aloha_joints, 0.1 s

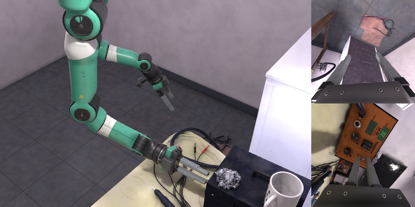R joints 2 -15 69 47 47 31, 329 -340 819, 83 -56 0, 21 31 93, 18. L joints 0 -24 97 0 -44 0, 238 199 681, 48 0 -88, 0 100 0, 80. Torso joints 289. Base. Camera 201 -1024 1668, -2 77 -63, 100 2 -1
[0.000, -0.424, 1.700, 0.001, -0.775, -0.001, 1.00, 0.031, -0.254, 1.201, 0.822, 0.816, 0.547, 0.22, 0.289, 0.000, 0.000, 0.000]

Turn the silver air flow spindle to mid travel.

[0.000, -0.424, 1.700, 0.001, -0.775, -0.001, 1.00, 0.059, -0.242, 1.196, 0.799, 0.793, 0.558, 0.22, 0.289, 0.000, 0.000, 0.000]
